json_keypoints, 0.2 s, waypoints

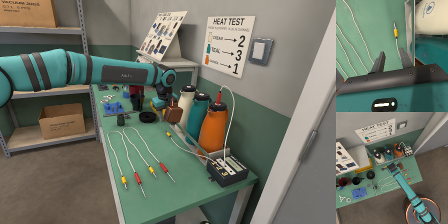R 900 -116 140, 19 5 -98, 91 -38 16, 40. Camera 284 -610 552, 71 56 -43, 64 -77 5
{"arm": {"points": [876.9, -121.9, 257.2, 873.1, -105.0, 134.8, 927.4, -127.5, 144.5]}}

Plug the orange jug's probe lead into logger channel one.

{"arm": {"points": [900.6, -129.9, 218.4, 896.7, -90.4, 101.3, 947.9, -120.6, 104.6]}}
